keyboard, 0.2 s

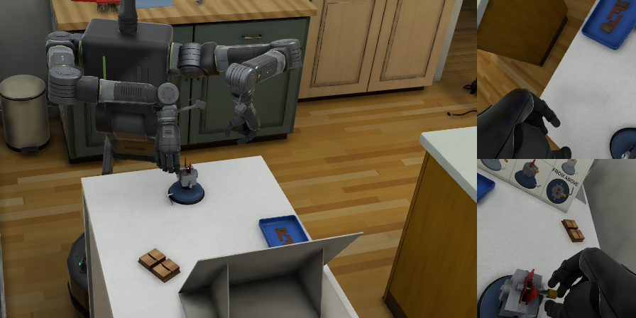R -94 1231 1687, 10 100 -2, 5 -2 -100, 13, tips 14 32 124, 22 63 126, 4 56 123, -13 54 122, -27 55 109. L 81 1139 1735, -48 87 15, -88 -47 -6, 18, tips 15 -24 124, 15 -70 126, 7 -44 74, -10 -40 66, -21 -39 59. Base. Camera 1339, 5 57 82, 100 -8 0

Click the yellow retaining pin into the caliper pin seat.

R> z10 index -1 -2 -1 middle 0 7 1 ring 0 3 0 little 0 6 0 L> x1
